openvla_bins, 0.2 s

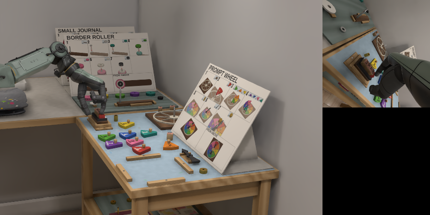R -256 11 2066, 15 98 -16, 94 -8 34, 19, tips 19 29 148, 20 83 150, 8 53 89, -13 48 79. Base. Camera 690, 4 -96 -29

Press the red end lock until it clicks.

124 106 119 117 129 122 57 128 124 128 127 133 128 128 128 128 128 128 128 128 128 128
